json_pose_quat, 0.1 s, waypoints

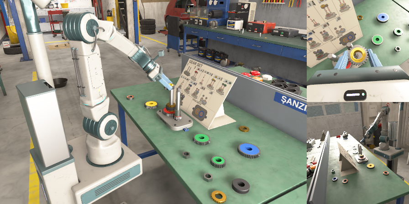R 448 5 234, 51 -48 -71, -69 -73 0, 54. Base. Camera -276 -767 644, 56 70 -43, 77 -63 -2
{"arm": {"position": [0.448, 0.005, 0.234], "rotation": [0.141, 0.860, -0.342, 0.352], "gripper": 0.054}, "base": [0.000, 0.000, 0.000]}

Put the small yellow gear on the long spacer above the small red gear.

{"arm": {"position": [0.478, 0.000, 0.247], "rotation": [0.113, 0.882, -0.272, 0.367], "gripper": 0.042}}
